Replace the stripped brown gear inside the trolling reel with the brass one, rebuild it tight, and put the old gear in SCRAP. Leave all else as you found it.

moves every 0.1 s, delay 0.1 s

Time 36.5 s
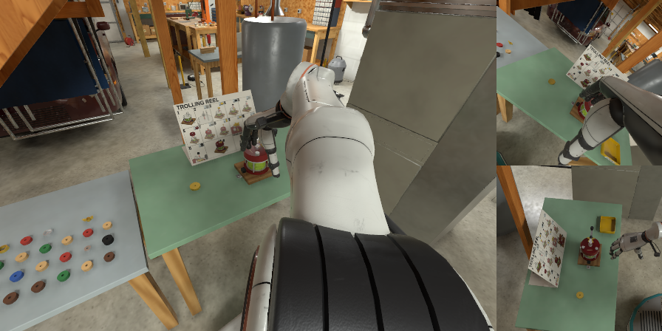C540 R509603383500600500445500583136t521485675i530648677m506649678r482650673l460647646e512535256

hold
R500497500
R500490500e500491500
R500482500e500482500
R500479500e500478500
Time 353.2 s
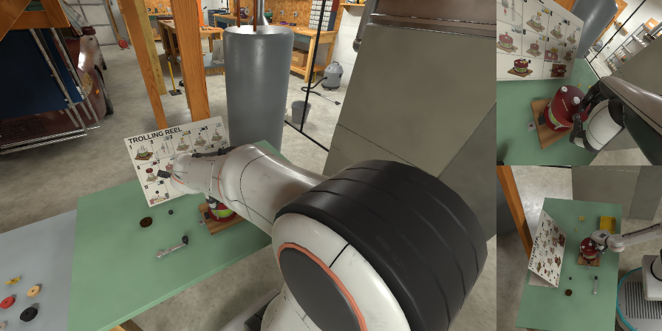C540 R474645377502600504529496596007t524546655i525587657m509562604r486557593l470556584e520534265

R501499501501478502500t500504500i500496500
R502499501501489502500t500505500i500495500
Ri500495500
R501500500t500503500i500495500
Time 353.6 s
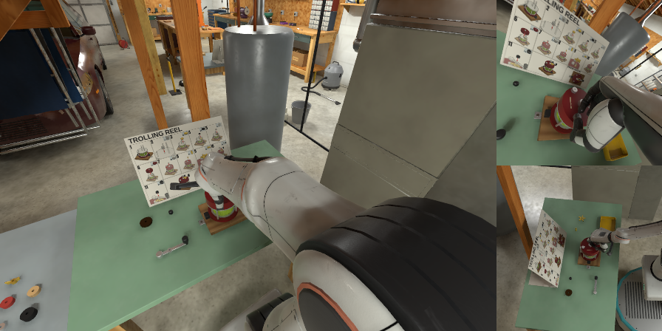C540 R474646377500600504494496600002t524549655i525584657m509562605r486557594l470555584e522535258

Rt500498500i500498500
Rt501501498i501497498m500500499r500500499
R500500500500503500500t501503498m500500496r500501496l500501497
R500500499500512500500i501497498m500500495r500500496l500500496
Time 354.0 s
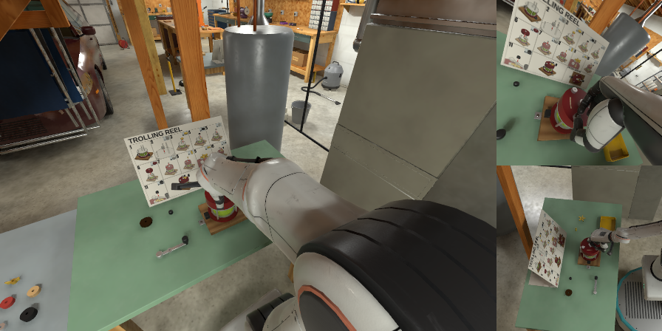C540 R475646377499600504495496600001t524549654i526582657m509562605r486557593l470555584e522535258

R500500499500522500500t500504498i500496498m500500495r500500496l500500496
R500500499500532499500t501505499i501495498m500500496r500500496l501501497
R500500499500539499500t501505498i501494497m500500496r500501496l501501497
R499500499500543499500t501506497m500500496r500501496l500501497
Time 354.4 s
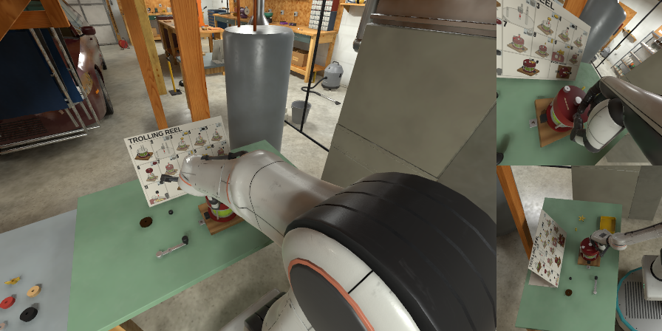C540 R475646376501600504533496594001t524550655i526582657m509562598r486557588l470556579e521535263

R499500499500547499500t501507497i501493497m500500496r500501497l500501497
R499500500499550499500t501508497m500501496r499501497l500501497
R499500500499554500500t502509496i501492496m500501497r499501497l500501497
R498500500499556500500t502510496m500501497r500501497
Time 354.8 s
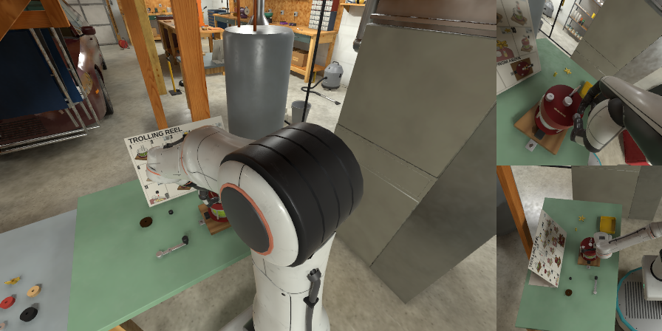C540 R475646376503600504588496547001t524549655i526581657m509563593r486558583l469558575e508535280

R499500500498555499500
R499500501498555500500m500501498r500502498l500501499
R499501501499555500500
R499501501499550500500
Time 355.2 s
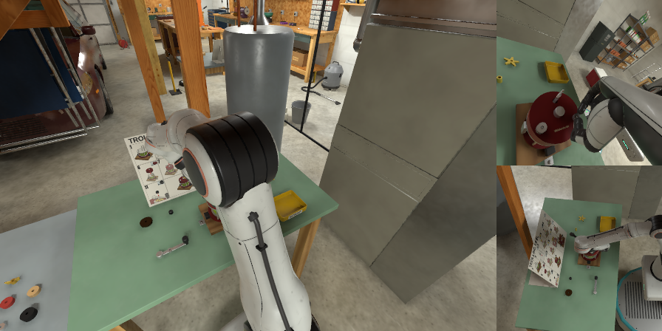C540 R474646375505600500594496466001t523550655i526581657m509564590r486560581l469559573e494542301

R500501501499543501500
R501500501499528501500
R501500501499511501500
hold
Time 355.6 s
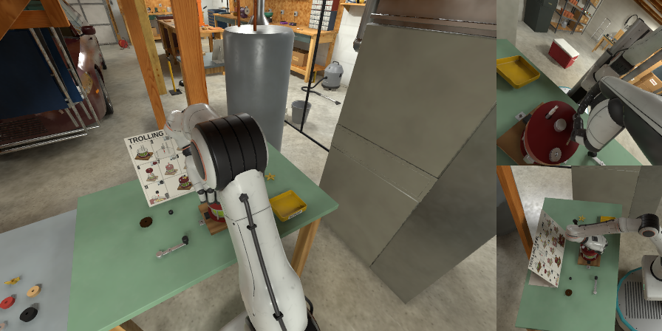C540 R474646375504600497563495423001t523550655i526581657m509564590r486560580l469559573e493548313

hold
Rt502506497i501494497l500500499
R501499500500497500500t500502499i500498499l500500499
R502498500500485500500t500499500i500501500l500500501
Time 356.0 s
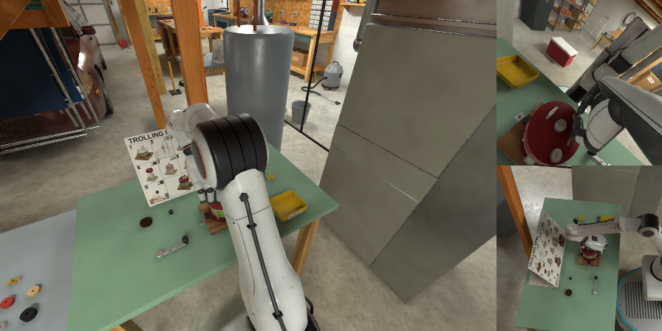C540 R474646375504600497563495423001t523550655i526581657m509564590r486560580l468559572e493548314

R502498499500470501500t500498500i500502500l500500501
R502497498500457501500t500497500i500502500
R502497498501448500500t500497500i499504500m500499502r500499501l501499501
R502497499501445499500t501498500m500499507r500499502l502498504
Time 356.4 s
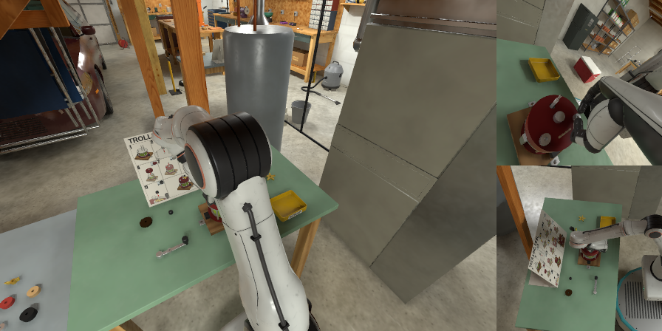C540 R474646375504600498593496463005t523548655i525584657m509564590r486560580l468559573e493544306

R502498499501444499500m500499508r500498509l501499503
R502499500501444500500m500500509r500499506l501498507
R502499500501445500500m500500503
R501498499501448500500m499500503r500500503l500500504
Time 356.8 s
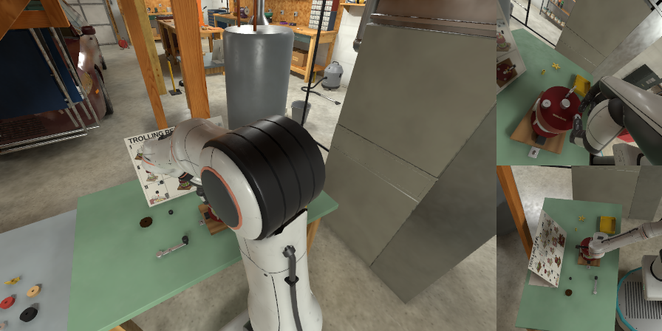C540 R475646376504600502589496546007t524546655i525587657m509563600r486558588l469556579e503536287

R501498499501450501500m499500503l500500503
R502499500501455501500r500500503
R501500500501458501500m500500503r500500503
R500501500501463501500m500500503l501499501
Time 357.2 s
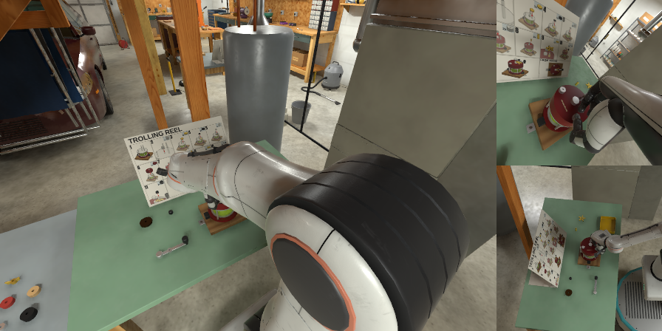C540 R474645376502600504535496594007t524546655i525587657m509562602r486558591l469556583e518534268

R501501500501470501500r500499502l501499501
R501499501501479501500t500505499i501495499m500500502
R501499501501489501500i501494499
Rt500505500
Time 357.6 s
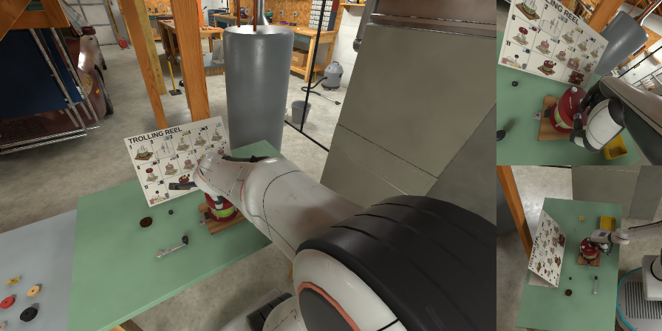C540 R474646377501600504495496600003t524549655i525585657m509562605r486557593l470555584e522535259

R501500500t500498500i500495500
R501500500500501501500t500499499i500499499
Rt501502498i501496498m500500497r500500498l500501498
R501500499500504500500t501506497i501494496m500499495r500500496l501501496
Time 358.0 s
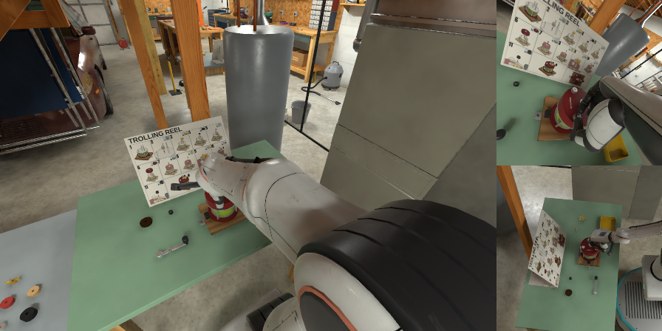C540 R475646377500600505495495600001t524549654i526582657m509562605r486557593l470555584e522535258

R500500499500513500500t501507497i501493496m500500495r500500496
R500500499500523500500t501508497i501492496m500500495r500500496l501501496
R500500499500532500500m500500495r500500496l501501497
R500500499500539500500m500500496r500500496l501501497
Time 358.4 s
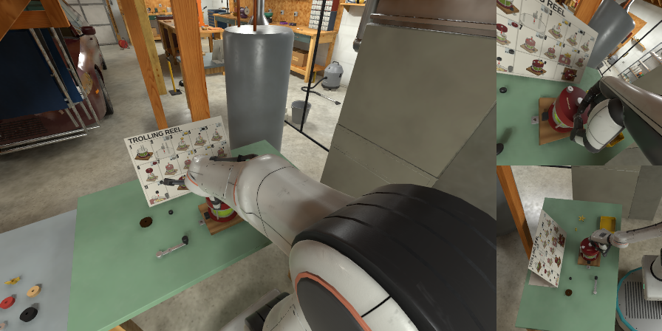C540 R474646376500600504520496598001t525550654i526582657m509562598r486557588l470557579e522535261

R500500499500544499500m500500496r499501496l500501497
R500500499499547499500m500500496r499501496l500500497
R499500500499551499500m500500496r500501496l500501497
R499500500499553499500
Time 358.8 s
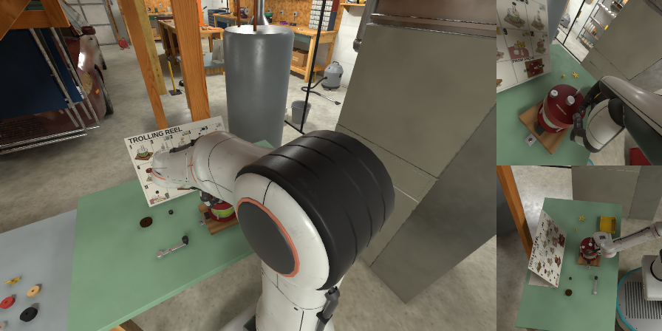C540 R475646376503600504577495563001t524549654i526581656m509562593r486558583l470558575e512534276

R499500500499555500500m500502497r500502498l500501498
R499500500499556500500
R499501501498556500500r499502498l500501499
R499501501499556501500
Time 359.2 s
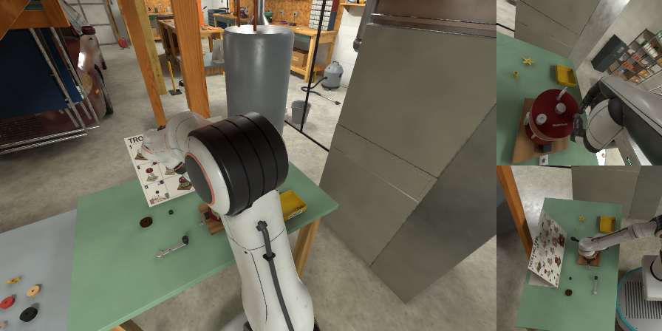C540 R474646375505600501599495484001t524549655i526581656m509563589r486560581l469559573e496540296

R500501501499550501500
R500500501499542501500
R500500501499526500500
R501500500499510501500
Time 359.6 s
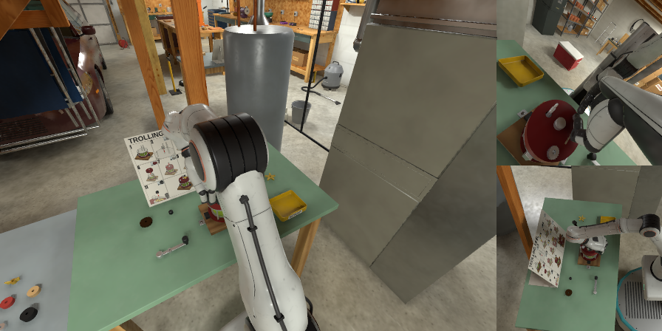C540 R474646375504600497566495425001t524550654i526581656m509564589r486560580l469560573e492547312

hold
R501500500
R501500500500500500500i501494497
Rt501503499i501497499
R501499500500499500500t500499500i500501500
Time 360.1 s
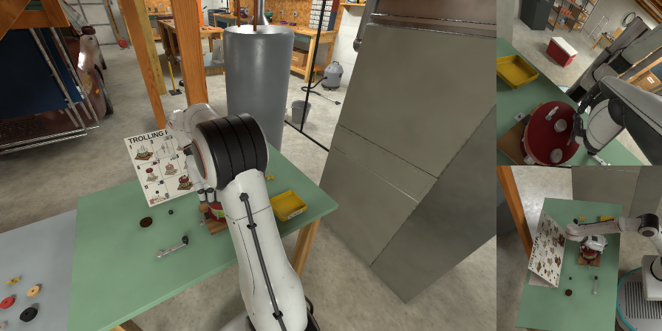C540 R474646375504600497563495422001t524550654i526581656m509564589r486560580l469560573e493548314

R502498500500489500500
R502498499500475500500t500498500i500502500
R501498498500461501500t500496500i499504500m500500502r500499501l500499501
R502497498501450500500t500498500i499504500m500499507r500500504l501497504
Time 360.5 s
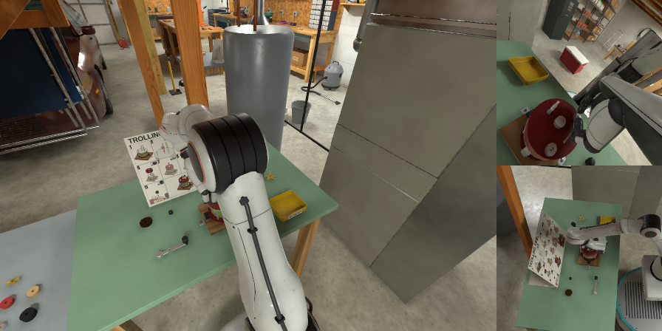C540 R474646375504600497580495441004t524548654i526583656m509564589r486560580l469560573e492547311

R502497499501444500500m500498510r500498505l500499503
R502497499501444500500t501500500m500498510r500498510l501498507
R502498500501444499500m500500503
R502498500501444500500m500500503r500499506l500500504
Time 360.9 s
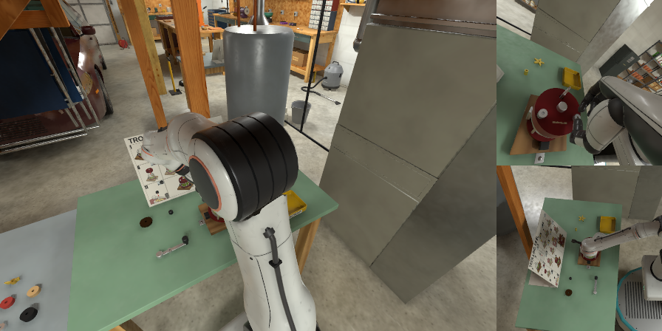C540 R475646376504600501598496520006t524546654i525587657m509561600r486558589l469557579e498538294

R501499500501447500500m500500503r500500503l500500502
R502499499501449500500m500500503r500500502l501500502
R501499499501454501500m500501503l501500502
R501499500501457501500r500500501l501500502
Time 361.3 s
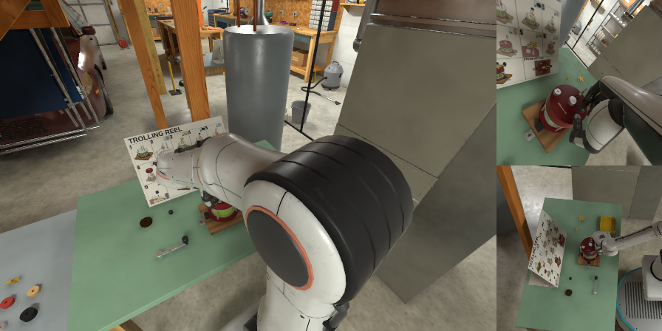C540 R475646376503600503553496584006t525546654i525587657m509561603r486557593l469556583e514534274

R500500500501461501500l500499502
R500501500500468501500
R501500501501476502500t500503500i500497500
R501499501502487502500t500505500i501495500l501500500
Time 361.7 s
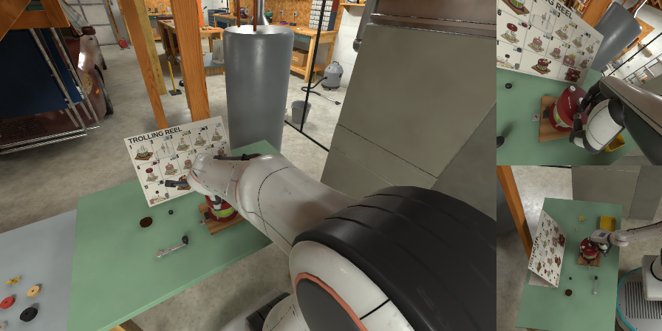C540 R474646376501600503502497600007t525546654i525587657m509562605r486557594l469555585e522535261

R501500500501496501500
Rt500503500i501495500
Rt500498500i500499500
Rt500501498i500497498m499500499r500500499l500500499
R501500500500502500500t501504498i501495497m500500496r500500496l500500496
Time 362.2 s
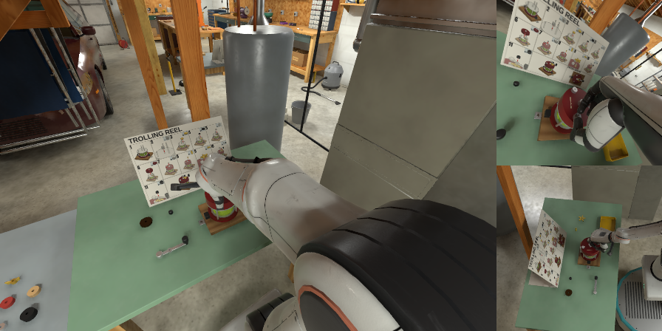C540 R474646377500600505495495600001t525549655i526582657m509562605r486557594l470556585e522535258

R501500499500510500500t500502499i500497498m500500495r500500496
R500500499500519500500t500504499i500495498m500500495r500500496l501501496
R500500499500530500500m500500496r500500496l501501497
R500500499500537500500t501505498i501494497m500500496r500500496l501501497
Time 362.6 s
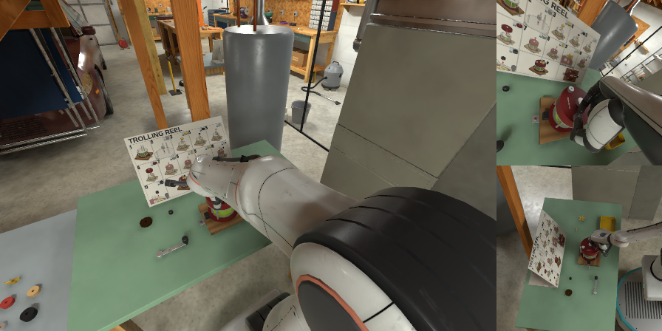C540 R474646376500600504515496599001t524550654i526582657m509562599r486557589l470556580e522535260

R500500499500543499500t501506498i501493497m500500496r500501496l500501497
R500500499500546499500t501507497i501493497m500500496r500501497l500501497
R499500499499549499500t501508497i502492497m500501496r500501497l500501497
R499500500499553500500t501509496i502492496m500501497r499501497
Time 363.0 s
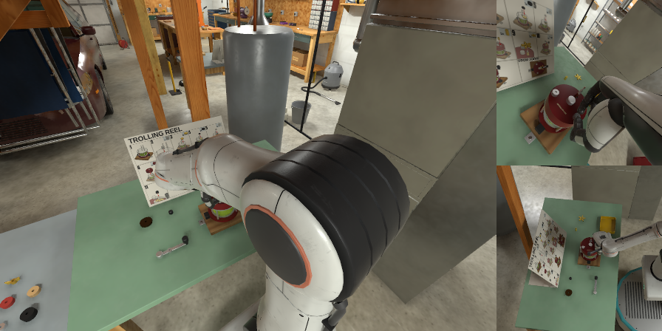C540 R475646376502600505573495568001t524549655i526581657m509562594r486558584l470558576e514534274

R498501500498556500500t501510496m500501497r499501497l500501498
R498501500498555500500
R499501501498557500500m500501498r500502498l500501498
R499501501499556500500
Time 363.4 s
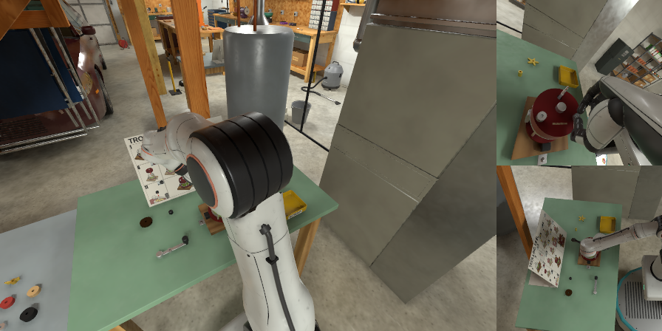C540 R474646375504600501599496490001t523550655i526581657m509564590r486559581l469559573e497539295

R499501501499552500500
R500501501499544501500
R500501501499530501500
R501501500499514501500
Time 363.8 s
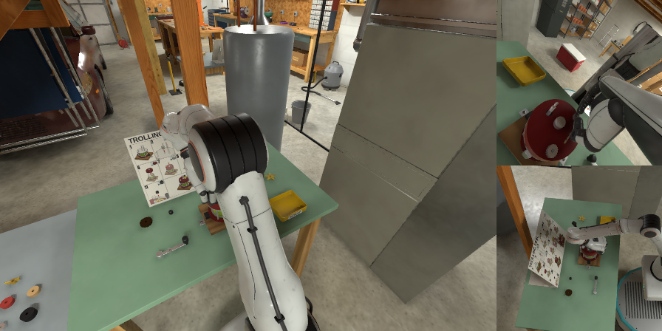C540 R474646375504600498568495427001t523550655i526581657m509564589r486560580l469559572e492547311

hold
hold
R501500500t502505498i501495498
R501499500500498501500t500501500i500499500
R502499500500485501500t500499500i500501500
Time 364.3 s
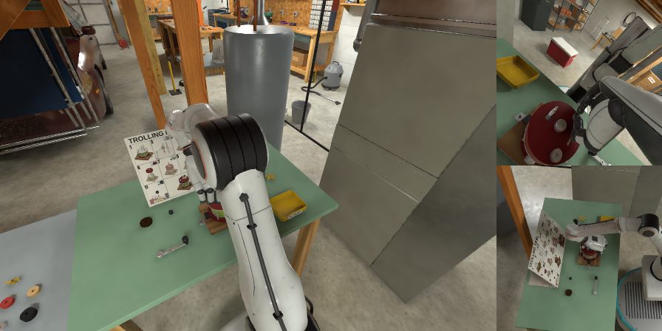C540 R474646375504600497563495422001t523550655i526581657m509564589r486560580l469559572e493548314

R502498499500470500500t500498500i500502500
R502497498500457500500t500497500i500503500
R502497499500448500500t500496500i499505500m500499502r500499502l500499502
R502497499500445500500t501498499m500499508r500498506
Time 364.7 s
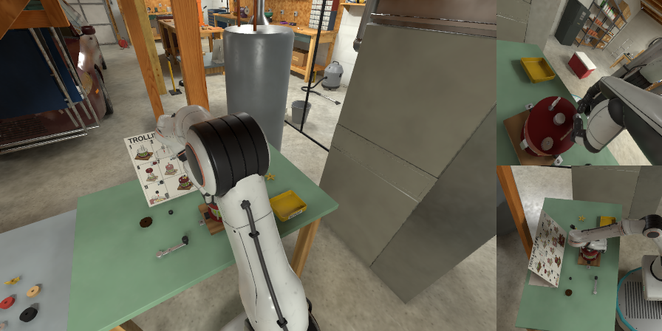C540 R474646375504600498589496454004t523548655i526583657m509564589r486560580l469559572e493544306

R502498499501444500500i499502499m500499508r500499505l501497507
R502498499501444500500m500500509r500498509l501499504
R502498500501445500500m500499508l501498507
R501499500501448500500m500500503r500499506l501499506
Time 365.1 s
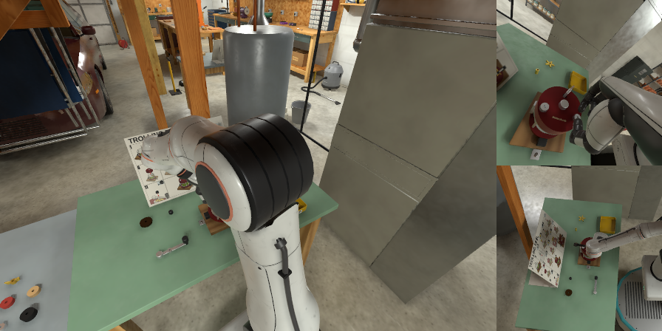C540 R475646376504600501593496536008t524546654i525587657m509563598r486558587l469557578e503536287

R501499500501451500500m499500503l501498504
R501499500501453501500m499500503r500500502l500500502
R501500500501455501500t500501500m500500503l500500501
R500501501501461501500m500500502
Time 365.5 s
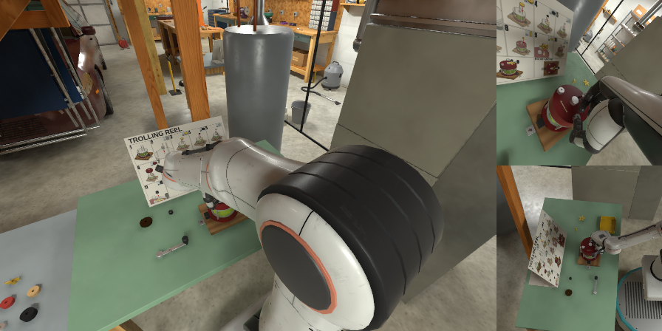C540 R475645376503600503542496591007t524546654i525586656m509562604r486557593l470555584e518534268

R501501500501469502500
R501499500501480502500t500504500i500495500
R501499501501492501500
Rt500504500i500495500
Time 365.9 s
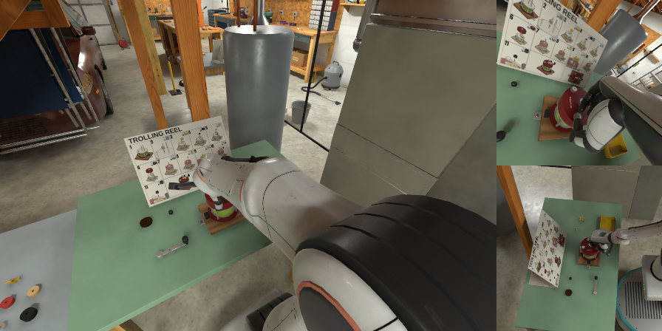C540 R474646377500600504496496600005t524548654i525586657m509562605r486557594l470555584e522535259

Ri501495500
Rt500498500i500499499
Rt501501499i501497498m500500499r500500499l501500499
R501500500500505500500t500502498i500497497m500500496r500500496l501501497
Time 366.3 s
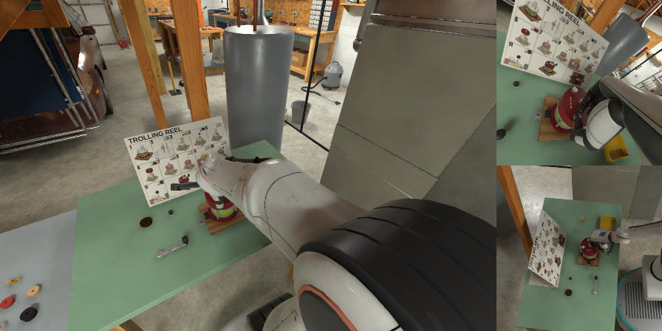C540 R474646377500600504495496600001t524549655i526582657m509562605r486557594l470555584e522535258

R501500499500515500500t500504499i500496499m500499495l501501496
R500500499500525500500i500495499m500500495r500500496l500500496
R500500499500534500500t501504498i501495498m500500495r500500496l500501497
R500500499500540500500t501505498i501494497m500500496r500500496l500501497
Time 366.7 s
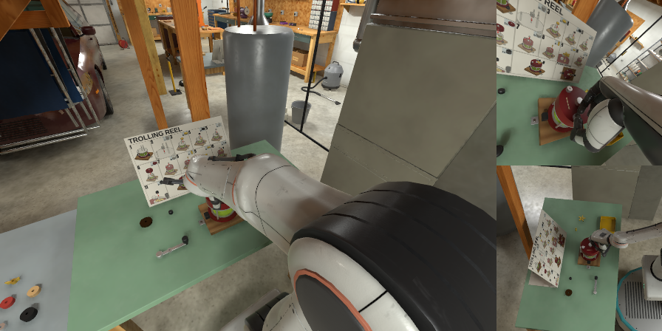C540 R475646376500600504523496597001t524550655i526582657m509562600r486557589l470556580e522535261

R499500499500544499500t501507497i502493497m500500496r500501496l500501497
R499500499499547499500t500508497m500500496r500501497l500501497
R499500500499551499500i501492496m500501496r500501497l500501497
R499501500498555499500t502510496i501491496m500501497r499501497
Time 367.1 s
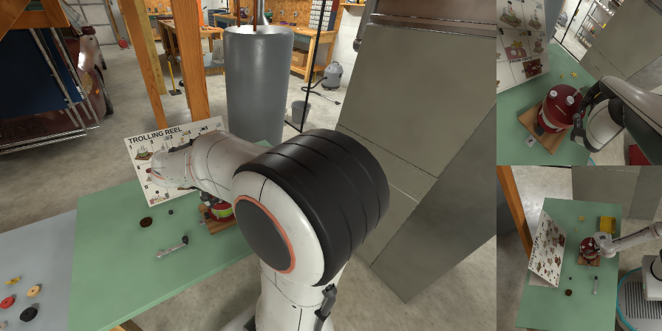C540 R475646376503600504580495560001t524549655i527581657m509562594r486558584l469558576e511534277

R498501500498555500500m500501497r499501497l500501498
R498501500499556500500
R499501500499556500500t503510495m500501498r500502498l500501499
R499501501498554501500
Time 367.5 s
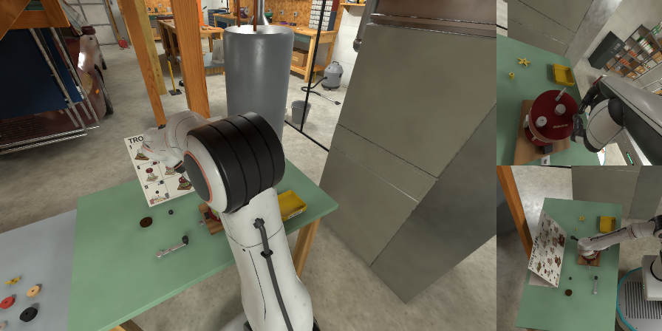C540 R474646375505600501598495479001t523550655i526581657m509563590r486559581l469559573e496540298

R499501501498547501500
R500501501499538501500r500502499l501500499
R500501501499523501500
hold
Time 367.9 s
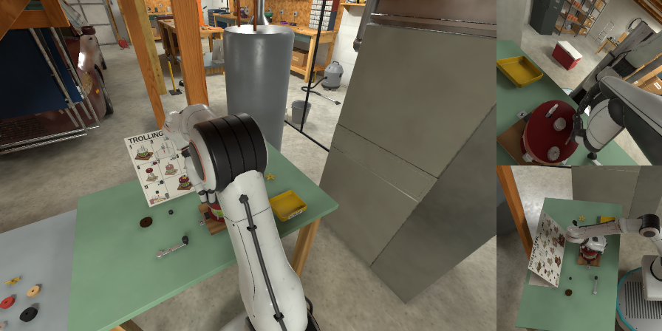C540 R474646375505600497565495424001t524549655i526581657m509564590r486561580l469559572e492547313

R501501500500501501500
hold
hold
R501500500t502508496i501493496
R501500500500497501500t501503499i500497499
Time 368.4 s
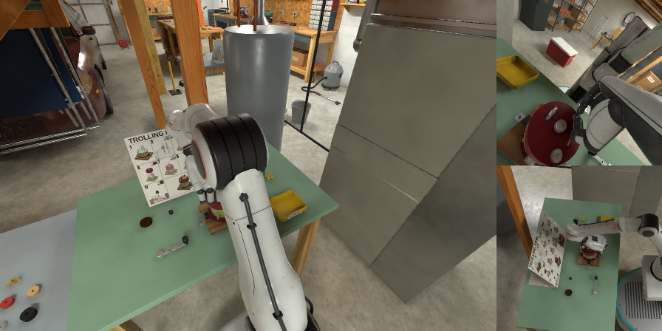C540 R474646375504600497562495422001t524549655i526581657m509564590r486561580l469559572e493548314

R501499500500485501500t500499500i500501500
R502498499500470501500t500498500
R502497499500457500500t500497500i500502500
R502497499500448500500t500496500i499505500m500499503r500499502l500499502
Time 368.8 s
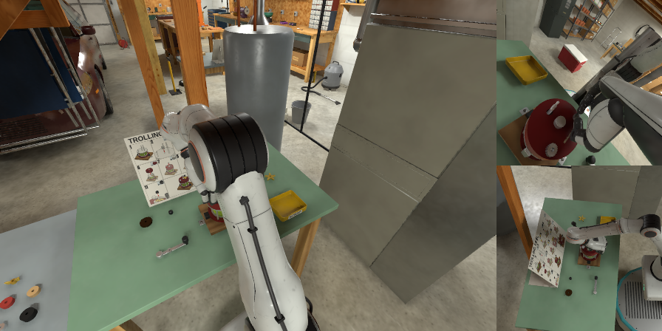C540 R474646375504600498579496439002t524549655i526582657m509564590r486561580l469559572e492546310

R502498499500444500500t500498500m500499508r500497505l500498505
R502498499501444500500i499503499m500498510r500495506l501496506
R502498499501445500500i500501499m500499510r500498508l501498507
R502498499501445500500t501501499m500500503
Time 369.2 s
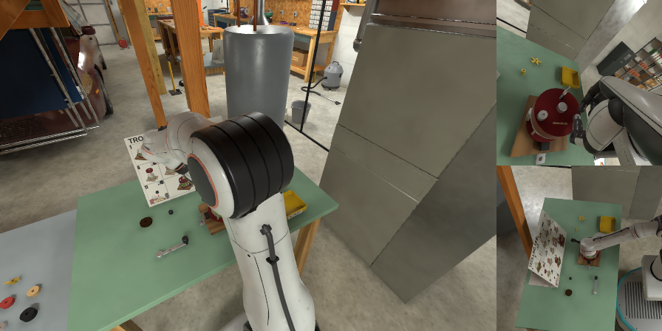C540 R475646376504600500599496516007t524546655i525587657m509562597r486558584l469557577e499538292

R502499500501447500500m500500503r500500506l500501504
R502499500501450501500m500500503r500500503l501500502
R501499500501454501500r500500503l501500502
R501500499502455501500m500501502l501499502
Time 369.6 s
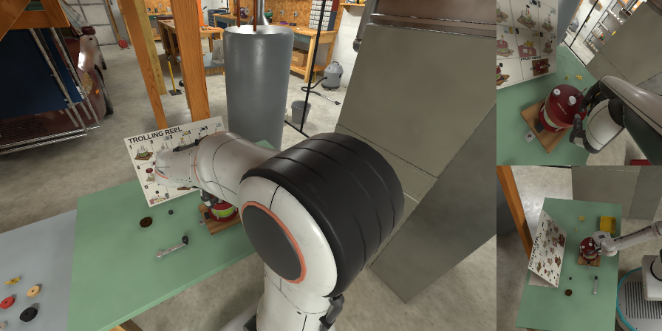C540 R475646376503600502557496582006t524546654i525587657m509561603r486557592l469556583e515534273

R499501501501460501500
R501501501500470501500
R501500501501481502500t500504500i500495500
R501499501501492502500
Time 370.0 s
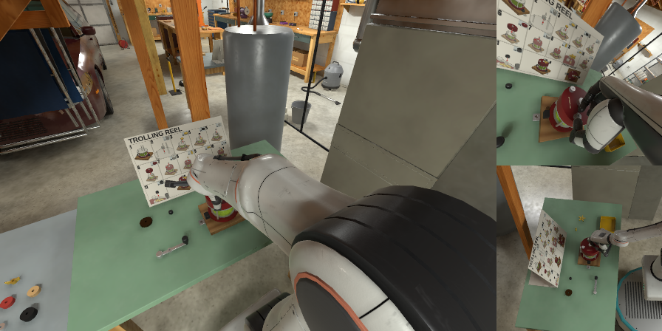C540 R474646376501600503502497600007t524547654i525587657m509562605r486557594l470555584e522535260

R501500500t500504500i501495500
Rt500503500i501495500
Rt500498500i500499500
Rt500501499i500497498m500500499r500500499l500500499
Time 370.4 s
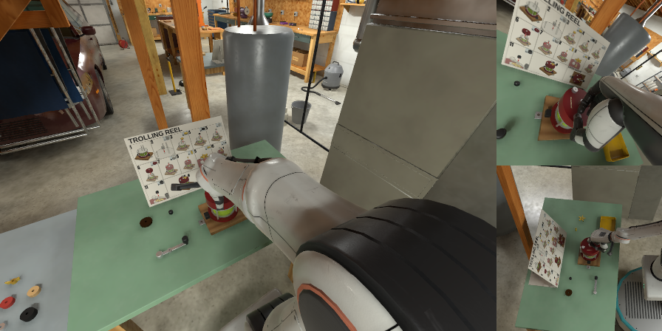C540 R474646377499600504494496600001t525550655i526582657m509562605r486557594l470555584e522535258

R501501500500506500500t501504497i501495496m500500495r500500496l500500496
R501500499500515500500t500502499i500497498
R500500499500525500500t500503498i500496498m500500495r500500496l501501496
R500500499500534499500i501495498m500500496r500500496l501501497
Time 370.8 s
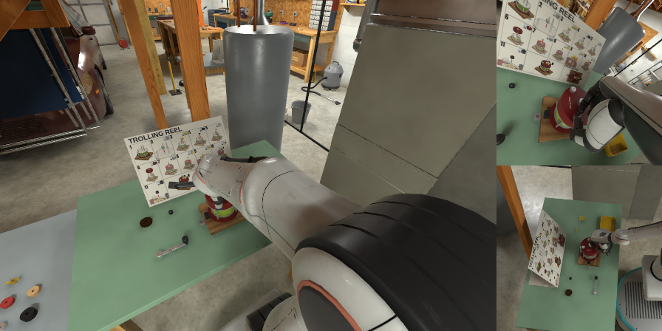C540 R475646377499600504505496600001t525550654i526582656m509562601r486557590l470555581e522535260

R500500499500540499500t500505498i501494498m500500496r500500496l501501497
R500500499500544499500t500506498m500500496r499501496l500501497
R499500499499547500500t501507498i501493497m500501496
R499500499499552500500t501508497m500501497r499501497l500501498
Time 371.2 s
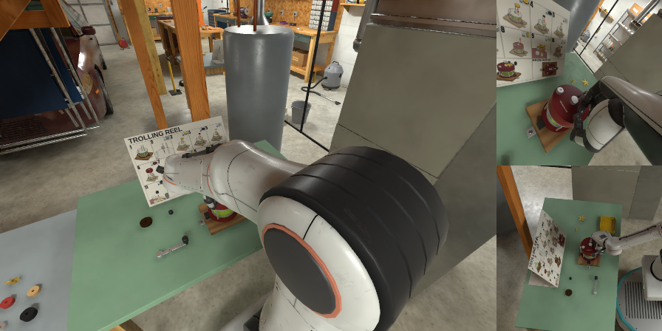C540 R475646376502600505559495580001t524549654i526581657m509562595r486557585l470557577e515534272

R499501499498554499500t502509496i501492496m500501497r500501497l500501498
R498501500498555499500t502510496m500501497r500501497l500501497
R498501500498556500500
R499501500499557501500m500500498r500502498l500501498
